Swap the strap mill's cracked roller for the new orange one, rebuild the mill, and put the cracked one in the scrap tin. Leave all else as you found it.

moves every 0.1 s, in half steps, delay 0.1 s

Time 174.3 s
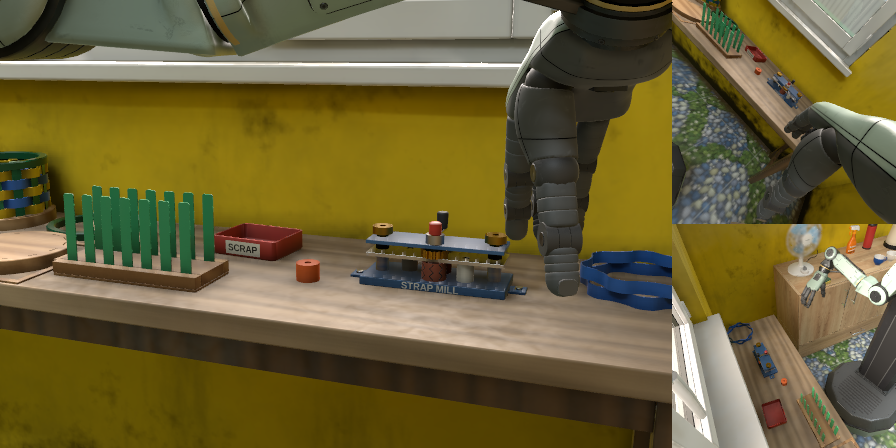C513 R536529378500600500509500600115t519487648i527625649m505626650r484626645e455485362

hold
R500498500
Re503508499
Re503516499
Re504524500
R500498500e507528499
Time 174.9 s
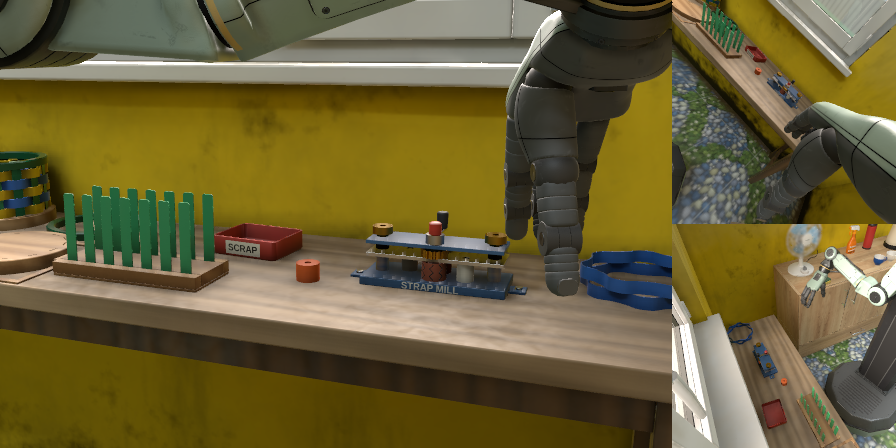C513 R536529378500600500509500600115t519487648i527625649m505626650r484626645e455488362

Re507532499
Re510534498
Re510536498
Re510534498
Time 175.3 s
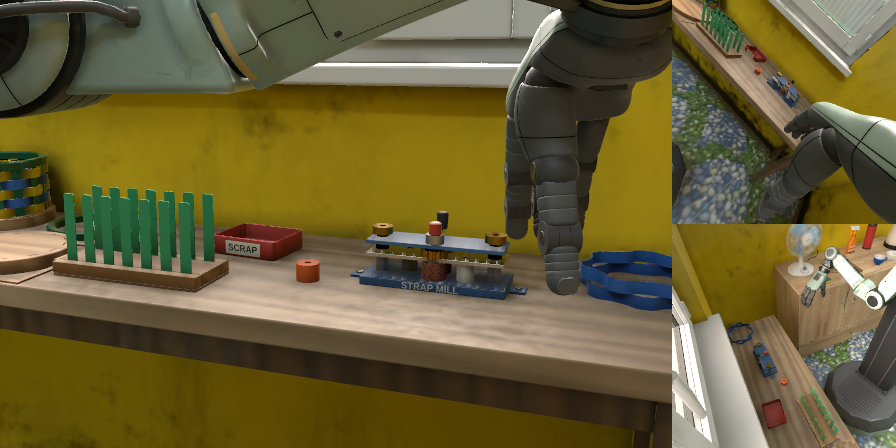C513 R536529378500600500509500600115t519487648i527625649m505626650r484626645e457496361

R500500500e510530498
Re510526498
Re508520497
R500502500
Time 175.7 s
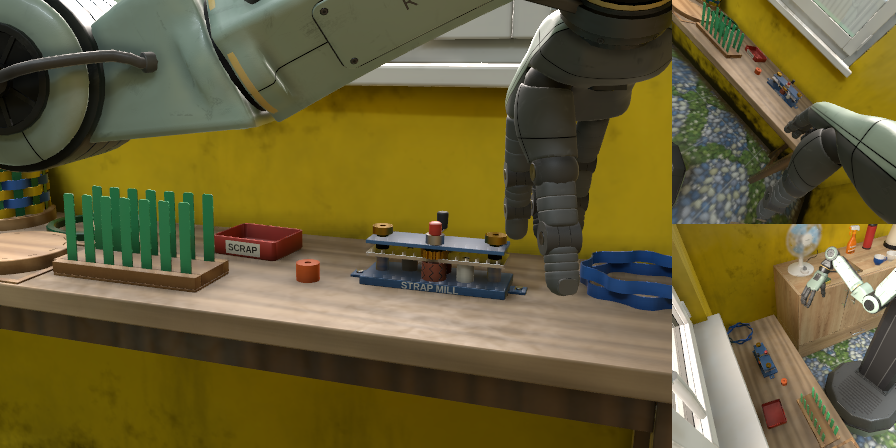C513 R536529378500600500509500600115t519487648i527625649m505626650r484626645e459502361

Re503506499
hold
hold
hold
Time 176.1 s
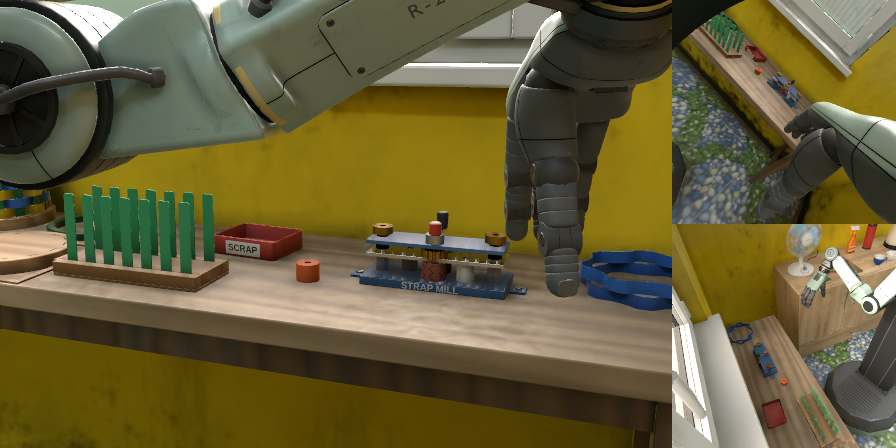C513 R536529378500600500509500600115t519487648i527625649m505626650r484626645e459502361

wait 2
Ri498500500m500489500r500496501
Ri496500500m500459491r500473498
Ri494500499m501436465r501433476
Ri494500499m503445447r502432446
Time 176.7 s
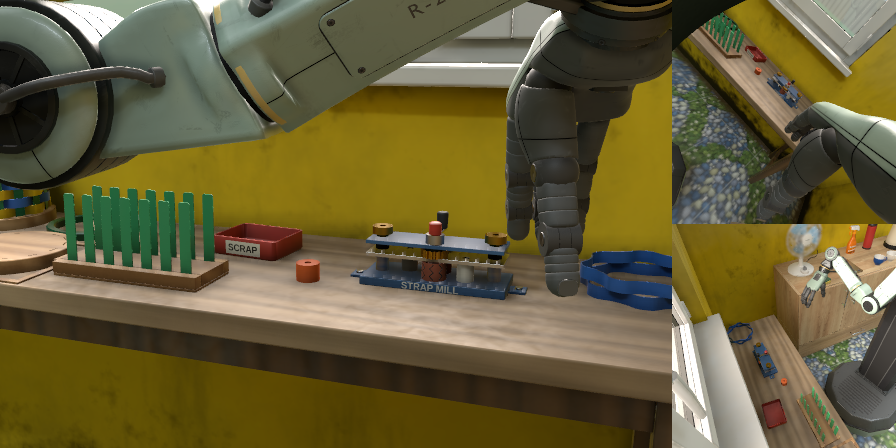C513 R536529378500600500509500600103t519487648i524625649m506594645r484605645e459502361

Ri497501500m501472457r503459441
Ri498501500m501493481r502490462
Rm501498492
Rm500500494r500500495
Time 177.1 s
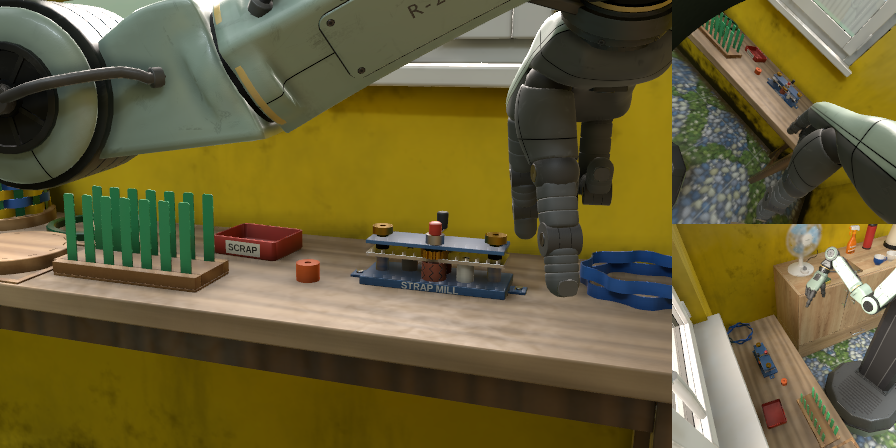C513 R536529378500600500509500600083t520487648i520625648m508553595r487548582e459502361

R500500504500502500500t500502501i500498501r500500498
R500500522500512500500t500506501i500495501
R498502542500520500500t500509501i500491501
R496504563500528500500t500511501i499491501
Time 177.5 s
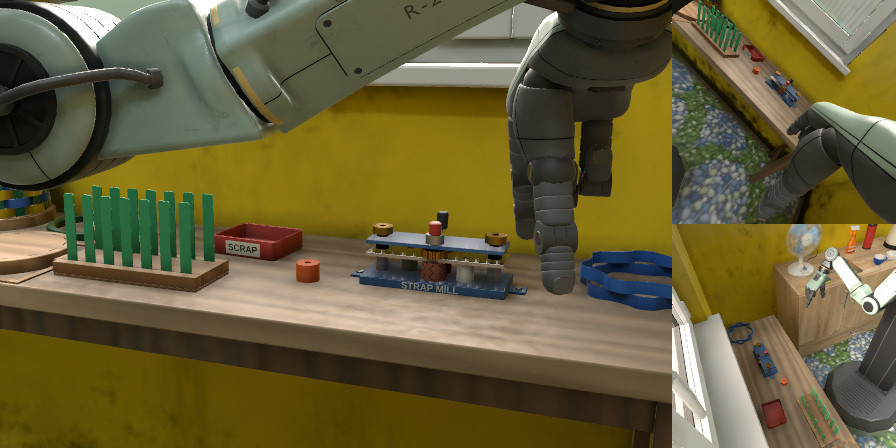C513 R536530381500600500516500599077t520490648i520619650m508553590r487548580e456503363

R496506577501532498500t500509500i500491499
R496508581501532498500t500506500i500491499
R496508584501534498500t500503498i500491499
R497506587501534498500t500503498i500491495
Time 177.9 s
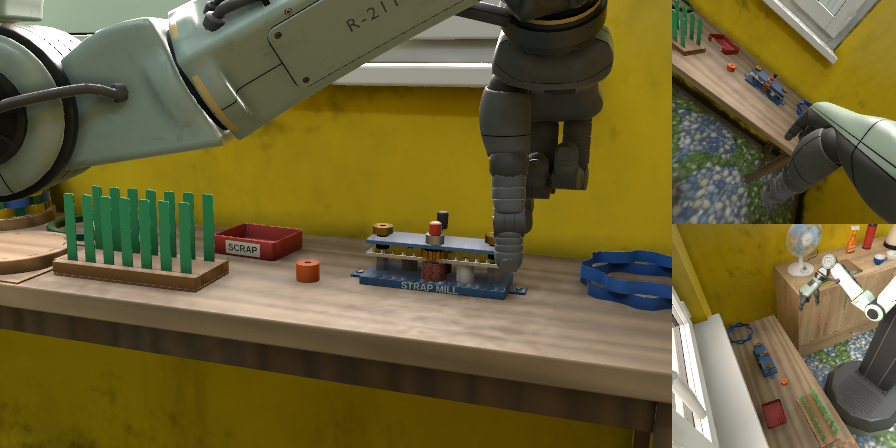C513 R535531398500600500539500592058t520502650i520607650m508553590r487548580e448506368

R495506586501534498500t500506500i500490490
R496508584501534498500t500508499i501490485
R496508584501534498500t500509495i502491486
R496508584504534497500t500511487i502491491
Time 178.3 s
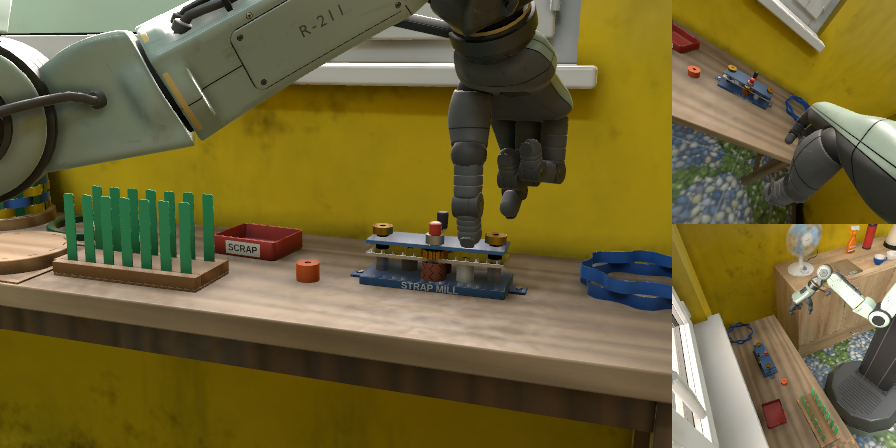C513 R535533417500600499561501579043t520510648i521592636m508553590r487549580e442507372

R496508584504534497500t502511482i502491497
R496508584501532498500t502509486i501494500
R497506587501532498500t501509493i500495500
R497506587501534498500t500509498i500497500
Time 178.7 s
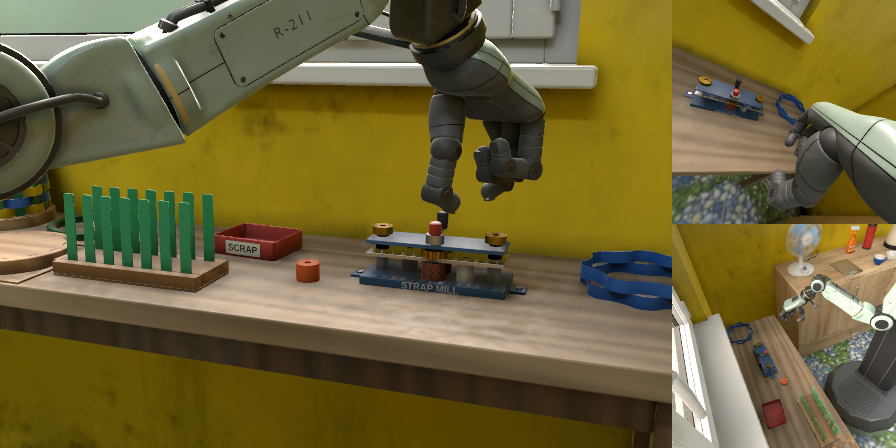C513 R534534435500600500579500561025t522524630i523582631m508553590r487549580e442507377

R496508584501534498500t500508499
R496508584501532498500t500504500
R496508584501532498500t501500499i501496499m500500499r500500499
R496508584501534498500t500497500i500499500m501500500r500499500
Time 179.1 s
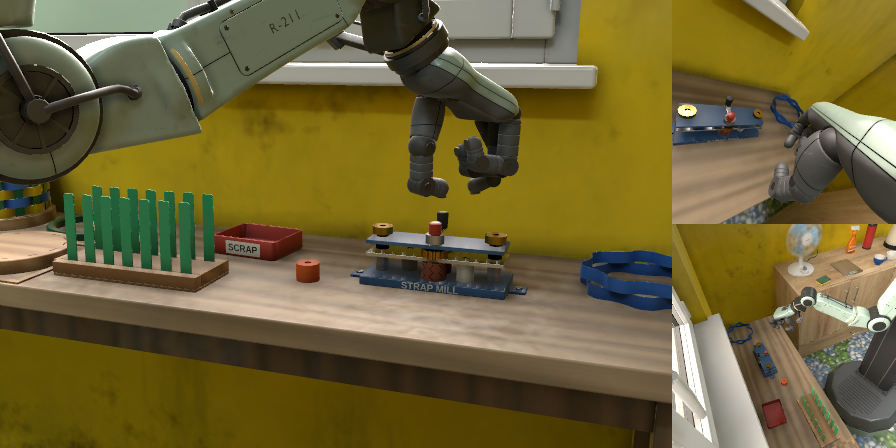C513 R533536454501600500592499538015t522532629i523580631m508553590r487549580e445505386

R496508584502534501500t500501500m500500501r500500501
R497508582503534499500t500503499i500498499m500499500r500501500
R497508575501534498500t501500500i500501500m499500500r500501500
R498508560500532500500t500501500i500501500
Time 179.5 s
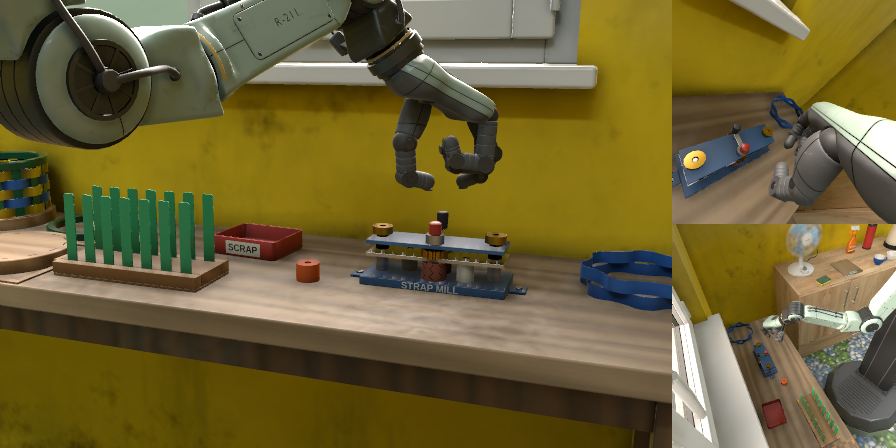C513 R533538472501600500599499513013t522533628i523578630m508552590r487549580e451499401

R499506545500532500500r500499500
R498504530501532498500
R499504520501530498500m501500500
R499506511500522500500
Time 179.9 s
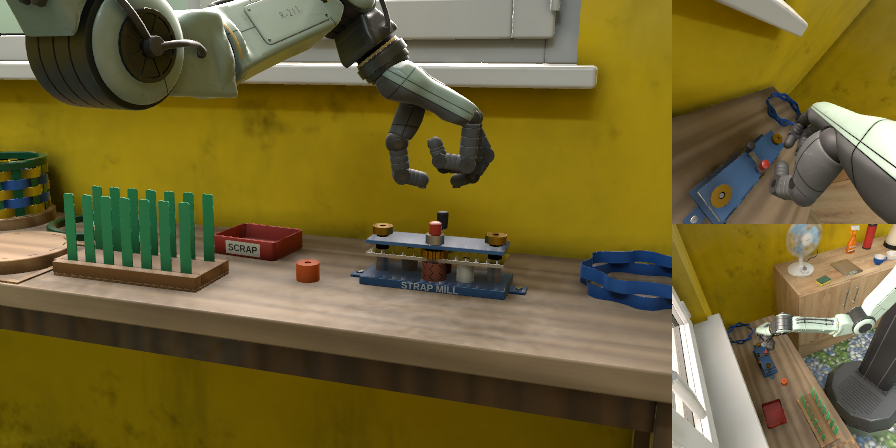C513 R532540482502600500599498488013t522534629i523579630m507552590r487548580e454494411

R500506504500514500500
R501502503
hold
hold
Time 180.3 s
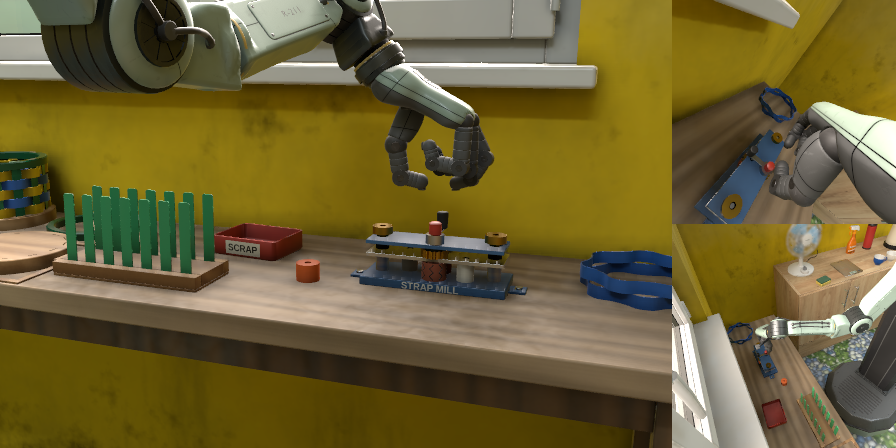C513 R533541483502600499598498479013t522534629i523579630m508552590r487548580e454493413

R498516499502500501500
R498532499
R499544497
R498548499
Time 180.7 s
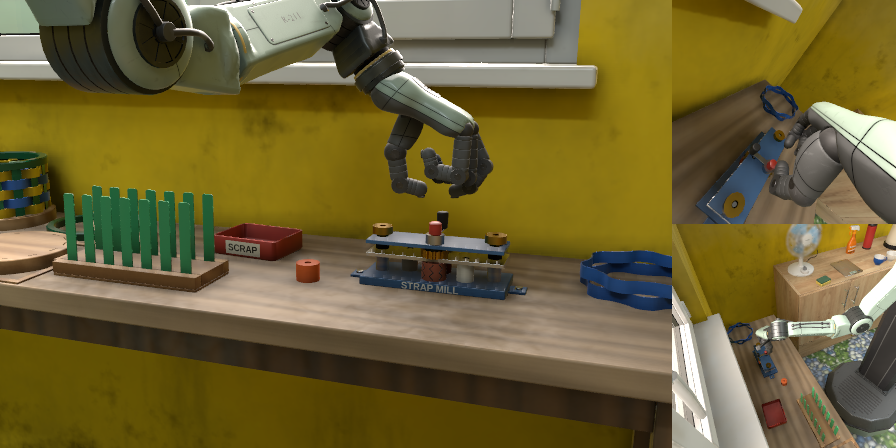C513 R532545483502600500598499479013t522534629i523579630m508552590r487548580e454493413

R498542499
R500528500
R500518500
R500510500
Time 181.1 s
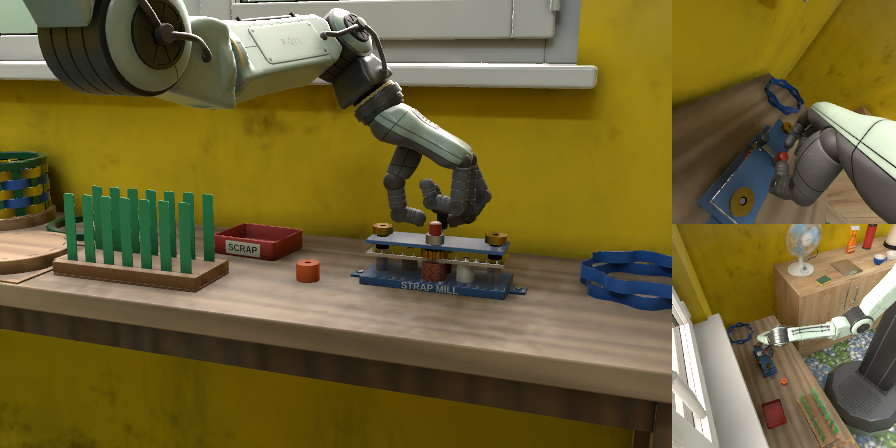C513 R532554483502600500598498479013t522534629i523579630m508552590r487548580e454493413

R500504500
hold
hold
hold
R499498497
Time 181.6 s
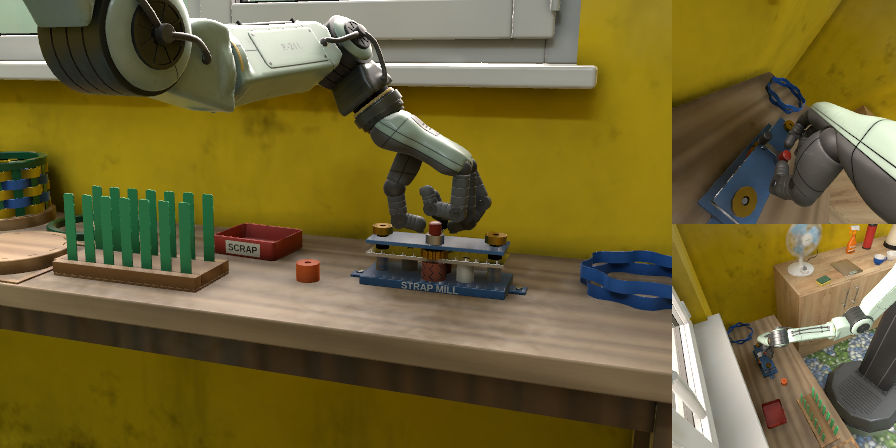C513 R532555483502600500598498479013t522534629i523579630m508552590r487548580e454493412

hold
R498500499
hold
hold
Rt500502500i500499500
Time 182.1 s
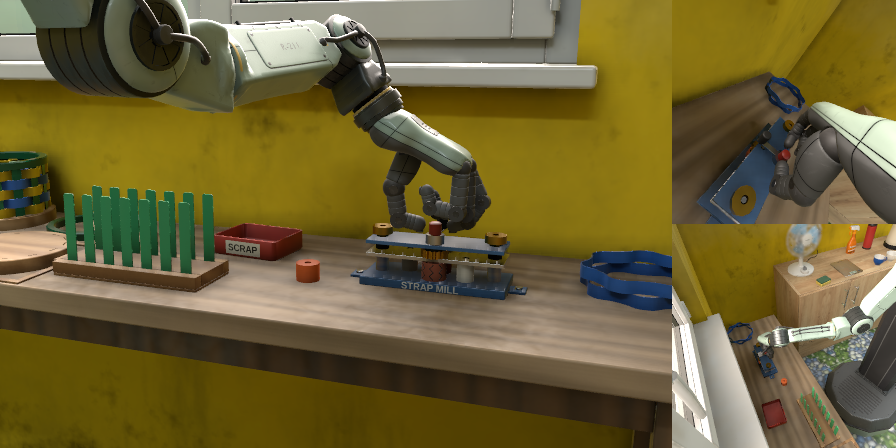C513 R532554482502600500598498479013t522534629i523579630m508552590r487548580e454493412

Rt500505500i500495500
hold
Ri501495500
Ri501495500
Rt500501500i501495500
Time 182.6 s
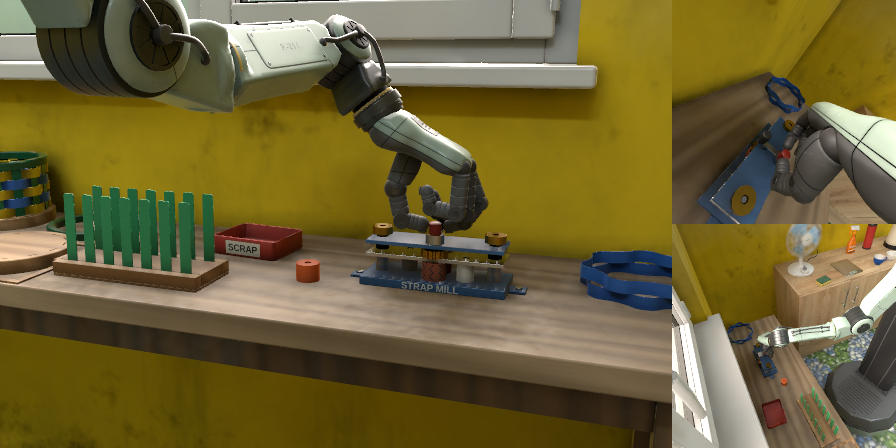C513 R532554482502600500598498479005t522538629i524573630m508552590r487548580e454493412

Rt500502500i500495500
Rt500498500i500499500
Rt500500499i500498499m500500499r500500499
Rt501503498i501496497m500499496r500500496
hold
R500502500t500504499i501495498m500500496r500500496
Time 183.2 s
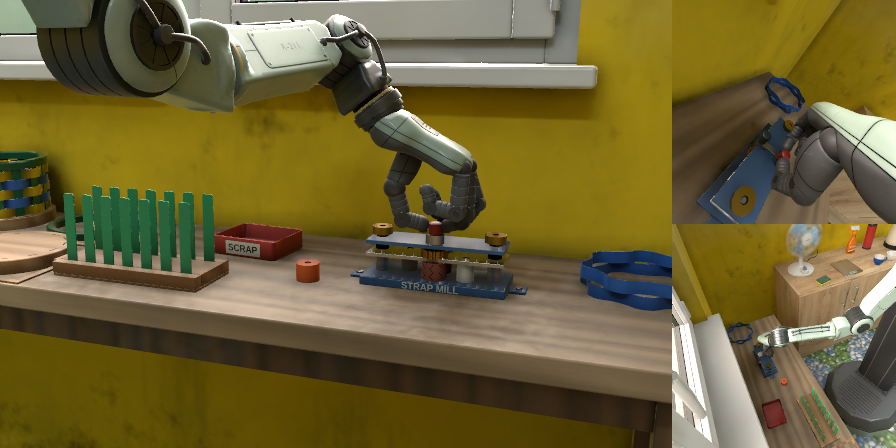C513 R532554482502600500598499479003t523539628i524570630m508552587r487548577e454493412

R500504500m500500496r500500497
Rm500500496r500500497
Rm500500496r500501497
Rm500500496r500501497
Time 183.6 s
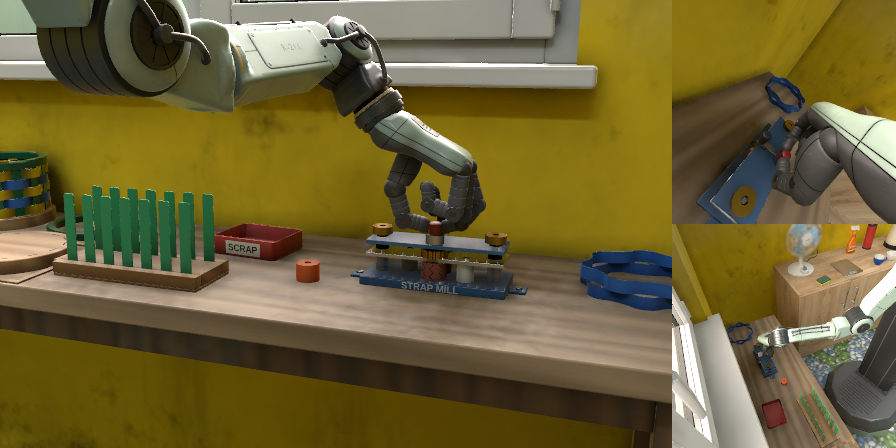C513 R532555482502600500598498479002t522539628i525570630m508552582r487548573e454493412

R498504499m500500496r500501497
Rt501506498i501494498m500501498r500501498
Rt502514494i503486493m500501500r500501499
Rt503523488i504478487r500501500
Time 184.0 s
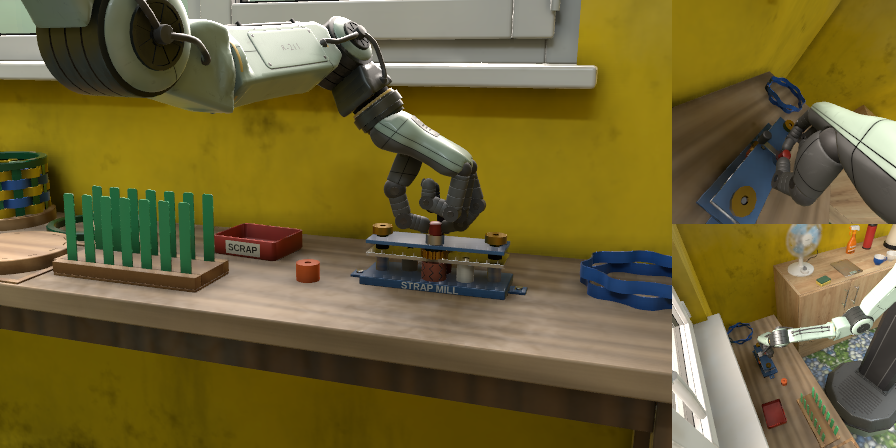C513 R532555482502600500598498479002t522540628i525570630m508553578r487550569e454493412

Rt503525486i504476484m500501499r500501499
Rt503525486i503475484
Rm500501498r500501499
Ri505475483r500501499
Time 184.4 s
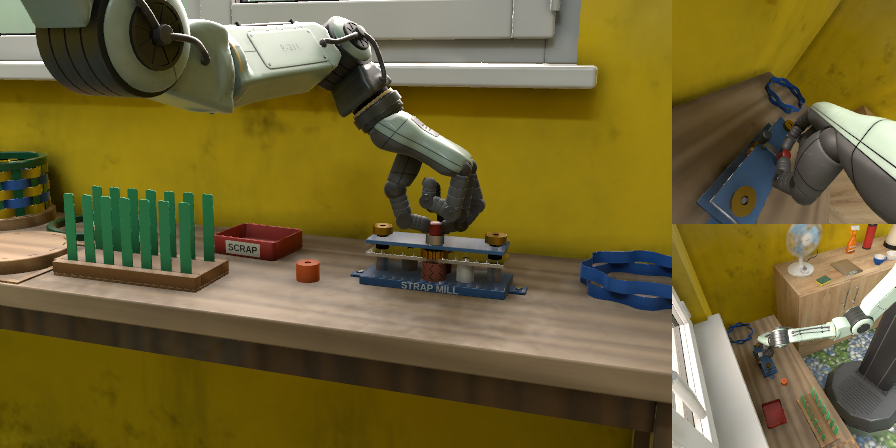C513 R532555482502600500598498479002t522541628i525569631m508554577r487551569e454493412

hold
R501498498
R503492499
R504486497
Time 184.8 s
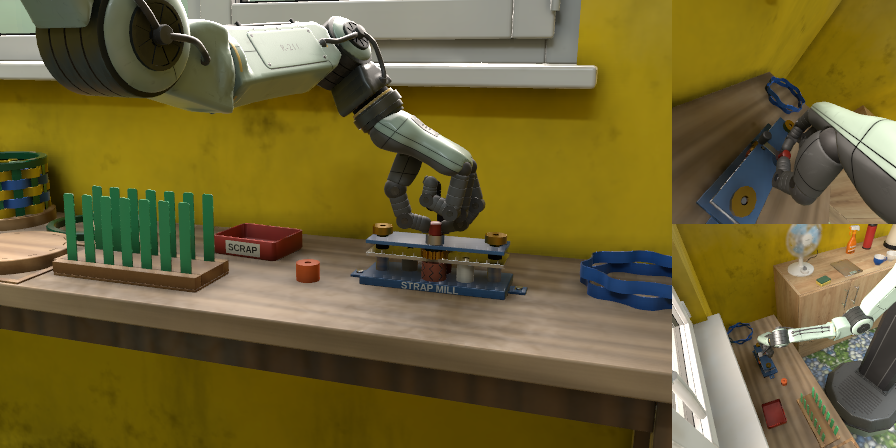C513 R532555482502600500598498479002t522540628i524569631m508554576r487552568e454494412

R503482499
R503478499t504526484
R503478499
hold
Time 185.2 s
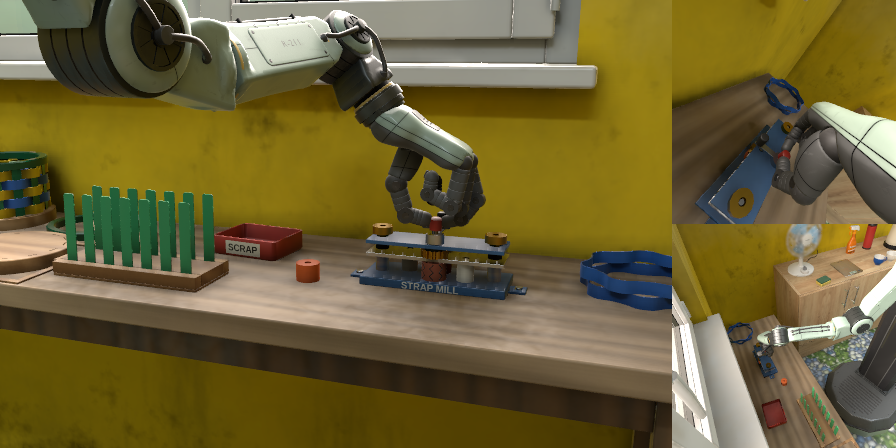C513 R533551482502600500598498479002t523541628i524569631m508554576r487552568e454493412

hold
R500500500
hold
R498498499t503524486i506476483m500500499
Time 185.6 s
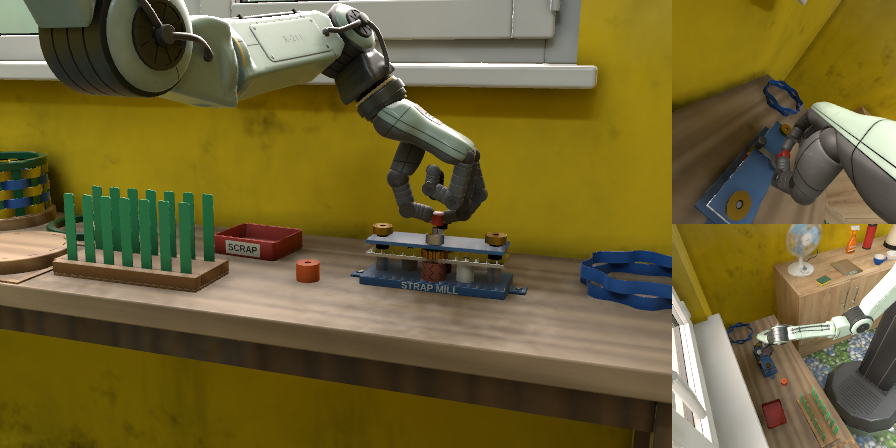C513 R533551482502600500598498479002t523541628i524569631m508554576r487552568e454493412

R500492500t502520489i504480486r500500499
R501488498t502516492i504483489m500500499
R504494484t501512495i503487492
R507508465t500510496i502489493
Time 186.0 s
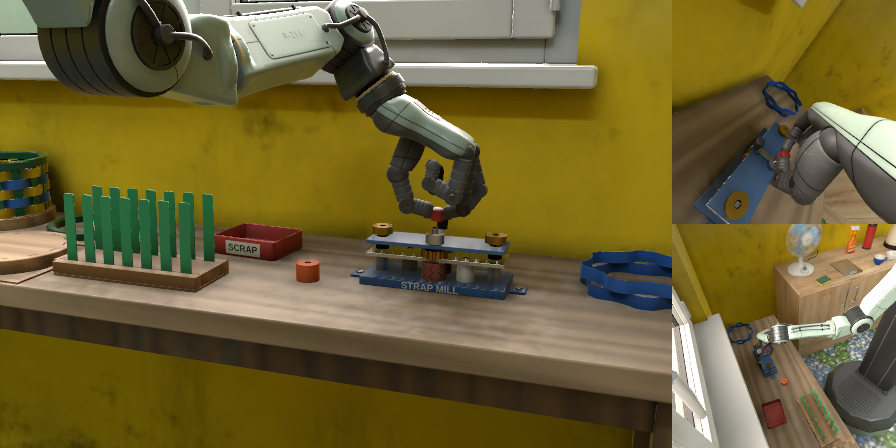C513 R533549482502600500598498479002t523540628i524569631m508554575r487552567e454494411

R511534449t501509496i502490494
R514558444t501508497i501491495
R511572454t501507497i502492495
R506572467
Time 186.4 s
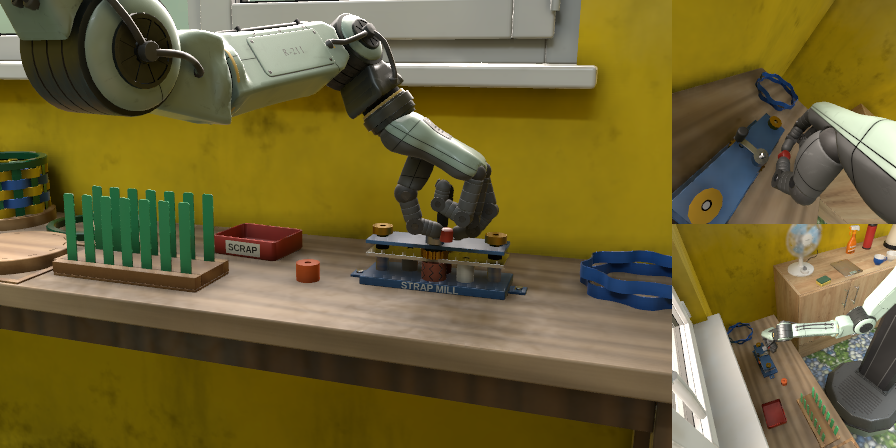C513 R535558471501600500598499479002t523540629i525569631m508554575r487552567e452498404

R503558481i501493496
R501540494t501506497
R501526498t501506498m500500501
R500516500
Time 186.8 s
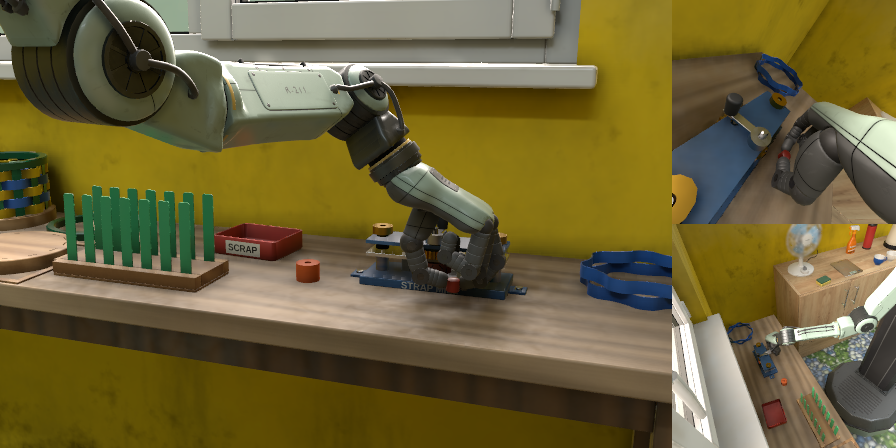C513 R536570467501600500598499479003t523540628i525569631m508554575r487552567e452498403

R500510500
R499508502
Ri501494497
hold
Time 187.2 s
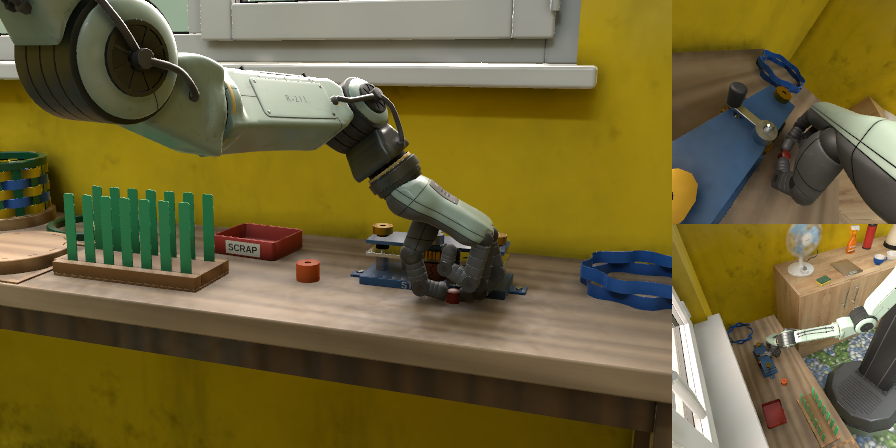C513 R536572467502600500598498479003t523539629i525569631m508554576r487552567e453498403

hold
hold
Rt500504498i500495497
Rt500501499i500498499
Rt500499500i501500500
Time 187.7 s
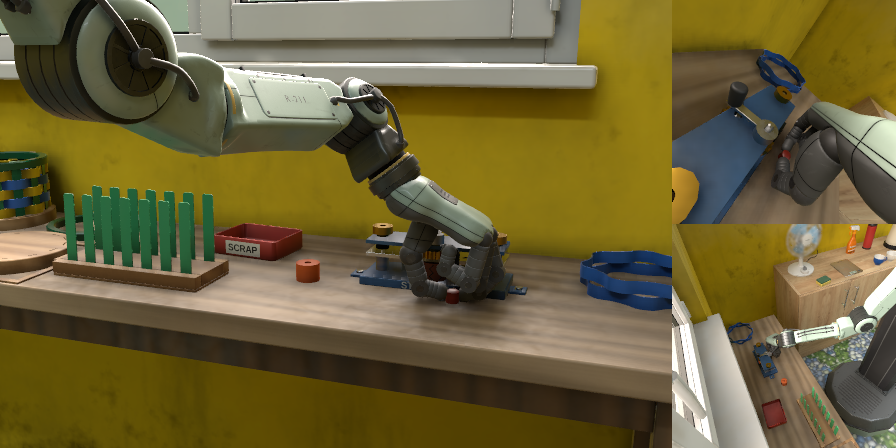C513 R536572467502600500598498479004t522539628i524569631m508554576r487552567e453498403

Ri500501500
Ri500501500
Rt500499500i500501500
Rt500497500i500503500
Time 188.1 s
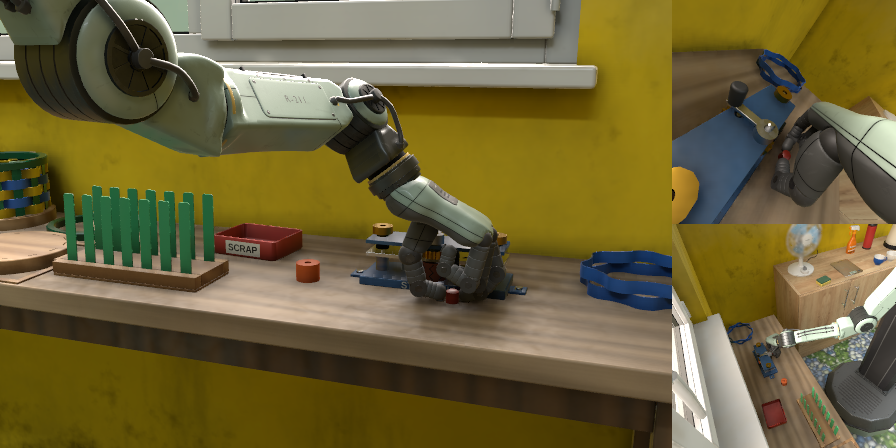C513 R536572467502600500598498479006t522538628i525571631m508554576r487552567e453498403

Rt500493500i499509500m500499504r500498504
Rm500499507r500497507
Rt500498500m500500507r500497508
Rt500502500m500500507r500499507
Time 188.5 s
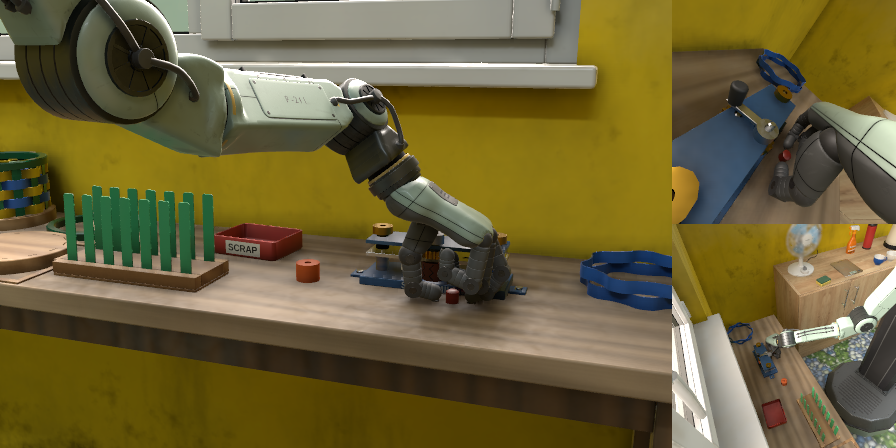C513 R536573467502600500598498479016t522531628i524579631m508553582r487549574e453498403

Rm499499506r500500505
Ri499499499m499499505r500500504
Rm500500503
hold
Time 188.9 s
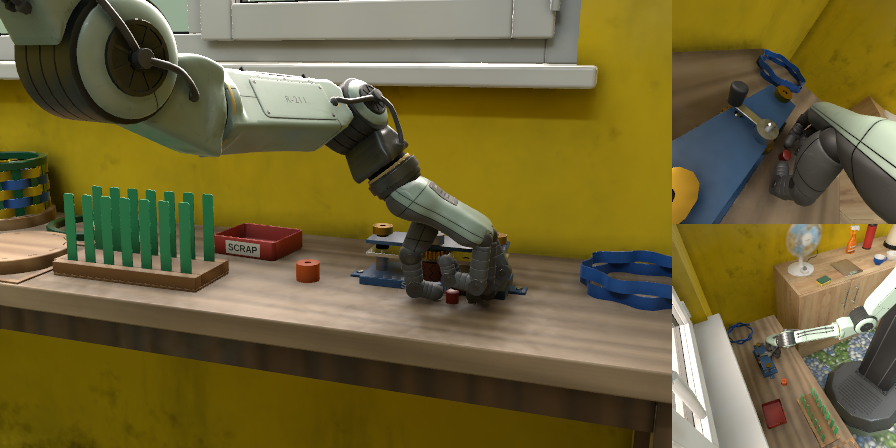C513 R536573467502600500598498479013t522534628i523579630m508552589r487548579e453498403

R500498500
R500488500
R500480500
R500472500
R500470500
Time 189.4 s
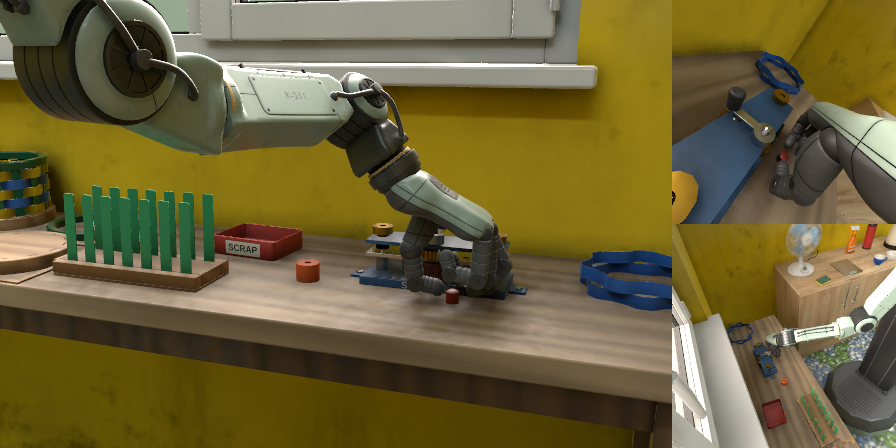C513 R536569467502600500598498479013t522534628i523579630m508553589r487548580e452498402

R500482500
hold
hold
R500500500i500500501
Rt500497505i500504506m499500505
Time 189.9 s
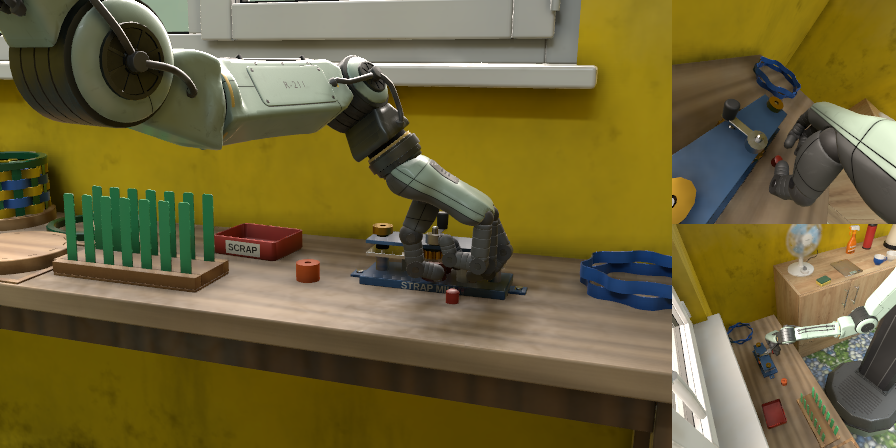C513 R536566467502600500598498479013t522534628i523579630m508553589r487548580e452499402

Rt500485516i500519517m499505525
Rt501470520i501535518m498531550
Rt501464513i504538509m499560551
Rt499471503i506521502m499563530
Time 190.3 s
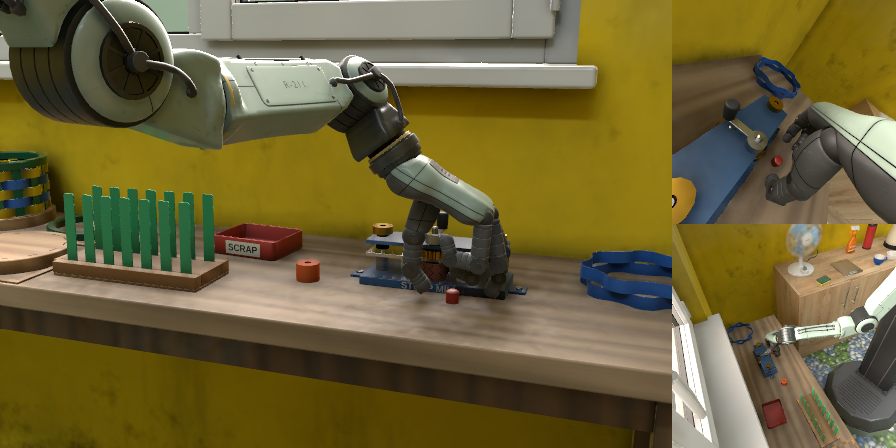C513 R536566467502600500598498479076t523504649i524615650m505583642r487548580e452499402

Rt497485499i506507500m503538507
Rt497492499i504503500m502518500
Rt498497499
R500498500t499502501i501499500m501496500
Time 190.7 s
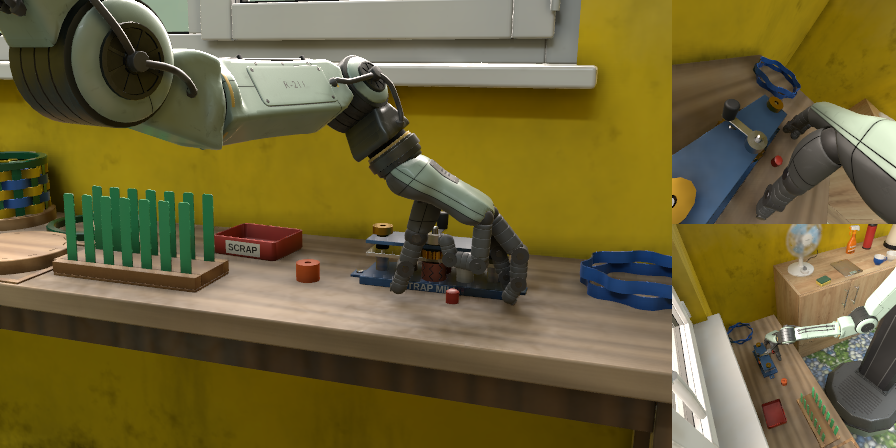C513 R536566467502600500598498479115t520487647i530624650m508625650r487548580e452499402

R500494500t500507501i500495500m500490500
R500490500t500509501i500492500m500488500
R500486500t500510500i500494499m500490500
R500484500t500510500i501495498m500490500
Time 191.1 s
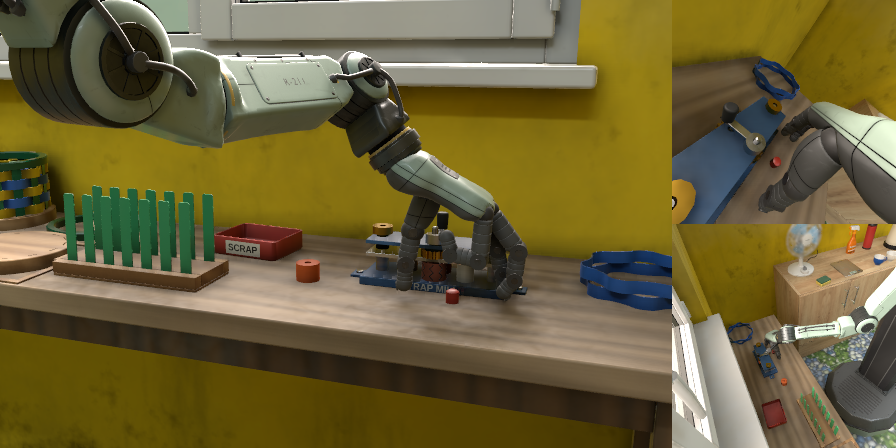C513 R536564467502600500598498479096t520498649i530613651m508612650r487548580e452499402

R500480500499500502500t500510500i501495499m500490500
R497478501t500510500i500493500m500489500
R499472502t500511500i500491500m500489500
R498470504t500511500i500490500m500489500
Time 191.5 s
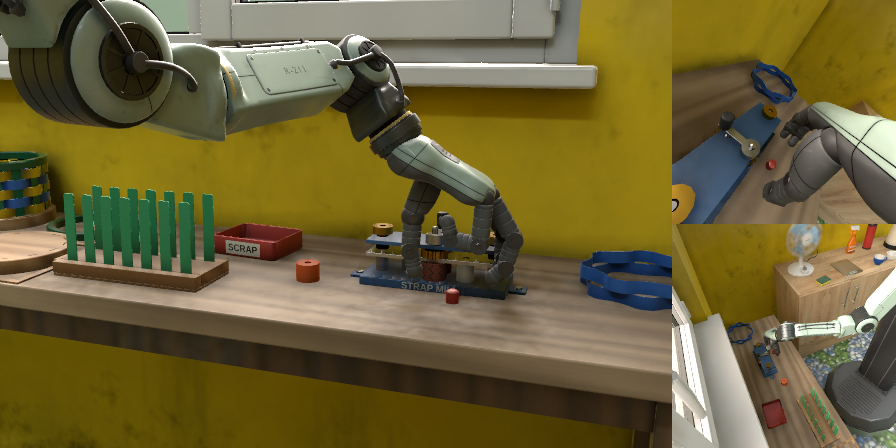C513 R536559467501600500598499479071t520511649i531605650m508598650r487548580e452499402

R499468506t500510500i500489500m500490500
R499470506t500510500i500489500m500490500
R497470510t500509500i500489500m500495500
R495470513t500509500i500494500m500495500
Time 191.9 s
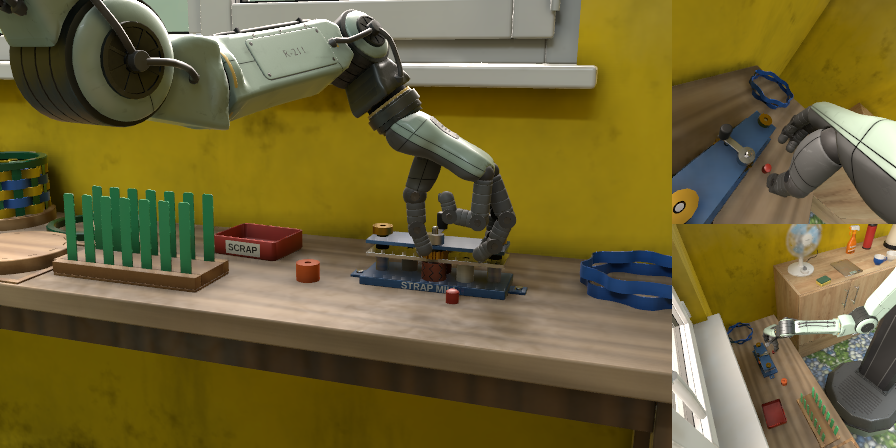C513 R535552469501600500598499479046t520523649i531590650m508586650r487548580e452498403

R495472518t500503500i500494500
R496478520t500503500i500495500m500498500
R494484524501500503500t500506499i500495499m500496499r500500499
R492488528t500501500i500498500m501500500r500500501
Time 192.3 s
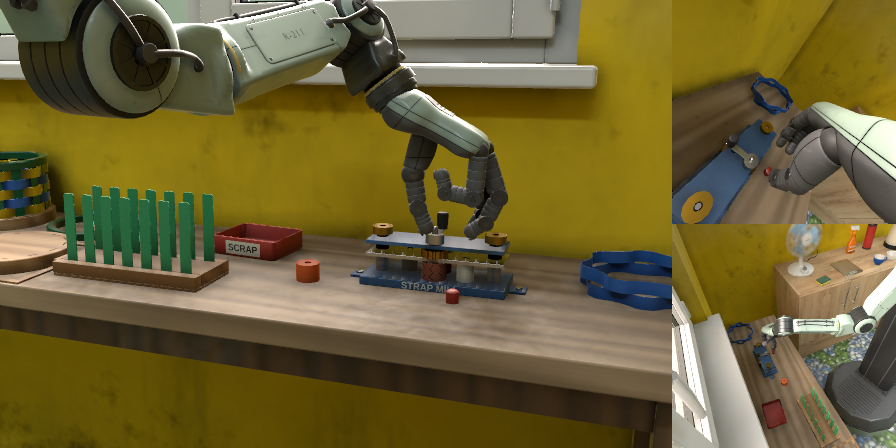C513 R534547474500600500598500479034t520529649i531583650m508582650r487548579e453497406

R491490529m500501500r500500501
R491494529t500498500
R492498528
R493502526
